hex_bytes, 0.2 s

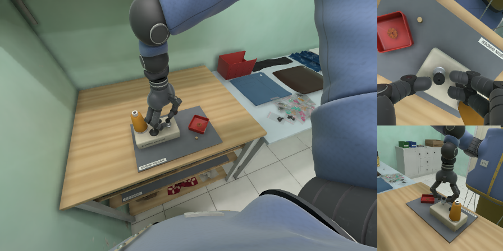R -96 446 388, 0 100 0, -63 0 -78, 28, tips 0 -26 159, 15 24 160, -15 24 160. Camera 546, 0 78 63, 100 0 0

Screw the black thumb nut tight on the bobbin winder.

81181780F7F17F9350D0B800800800800800800800800800
